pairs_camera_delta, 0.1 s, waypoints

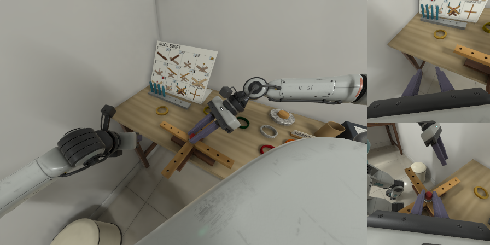R 35 54 476, -69 60 40, -23 -71 66, 24. L -210 63 508, -2 6 100, 100 -2 2, 46. Base. Head -32 47. Camera 487, 0 -68 -73

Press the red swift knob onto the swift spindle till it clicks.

R: position x=-1 y=-2 z=-2 rotation rx=+0.0 ry=-0.4 rz=+0.4 grip=-10 | L: position x=+1 y=+1 z=-1 rotation rx=+0.3 ry=+0.2 rz=+0.3 | base forward=+0 left=+0 turn_left=+0.0 | head pan=+0.1 tilt=+0.0
